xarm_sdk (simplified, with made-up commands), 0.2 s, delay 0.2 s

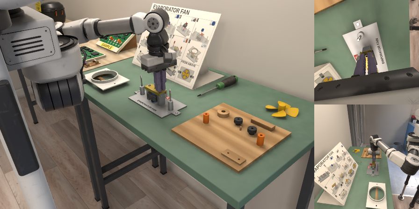R 589 80 66, 0 0 -100, -100 4 0, 7. Base. Camera 96 -648 483, 48 73 -48, 82 -57 -6
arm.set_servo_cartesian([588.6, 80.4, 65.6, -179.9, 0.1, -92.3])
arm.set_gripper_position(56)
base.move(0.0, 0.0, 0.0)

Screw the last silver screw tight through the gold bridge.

arm.set_servo_cartesian([588.1, 79.6, 65.6, -179.9, 0.1, -145.5])
arm.set_gripper_position(2)
